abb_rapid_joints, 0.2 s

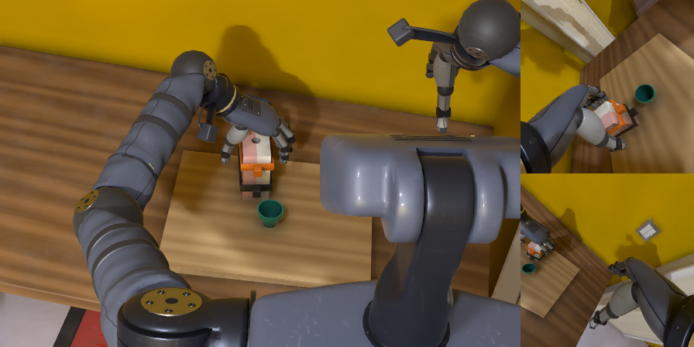R joints 98 34 -70 107 -113 99 -112, 554 -103 1166, 0 0 -100, 100 -1 0, 96, tips 15 -12 123, 21 106 124, 4 106 125, -13 107 122, -28 104 102. L joints 63 24 -49 55 84 -75 -69, 683 155 903, 14 1 -99, -11 99 -1, 86, tips 19 6 124, 21 -94 125, 4 -95 126, -12 -90 122, -28 -92 108. Torso joints 702. Base. Camera -407 141 1961, 70 0 -71, 4 -100 4
T_ROB_R: MoveAbsJ [98.2,34.0,-70.4,107.3,-112.8,99.1,-112.4], vmax, fine, tool0;
T_ROB_R: g_MoveTo 96.0;
T_ROB_R: Set_thumb [14.9,-12.1,123.1];
T_ROB_R: Set_index [21.1,105.6,124.2];
T_ROB_R: Set_middle [3.9,106.3,125.3];
T_ROB_R: Set_ring [-12.6,106.7,121.6];
T_ROB_R: Set_little [-28.2,104.4,102.2];
T_ROB_L: MoveAbsJ [62.9,24.1,-48.6,55.1,84.0,-74.7,-69.4], vmax, fine, tool0;
T_ROB_L: g_MoveTo 85.7;
T_ROB_L: Set_thumb [18.8,6.2,123.8];
T_ROB_L: Set_index [21.3,-94.5,125.2];
T_ROB_L: Set_middle [3.5,-94.6,126.0];
T_ROB_L: Set_ring [-12.4,-90.1,121.8];
T_ROB_L: Set_little [-28.1,-91.7,108.4];
Set_torso [702.3];
Set_base [0.0,0.0,0.0];

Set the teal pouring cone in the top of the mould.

T_ROB_L: g_MoveTo 76.2;
T_ROB_L: Set_thumb [16.6,-0.7,124.2];
T_ROB_L: Set_index [21.4,-92.1,125.8];
T_ROB_L: Set_middle [3.5,-92.6,125.0];
T_ROB_L: Set_ring [-12.4,-90.0,121.8];
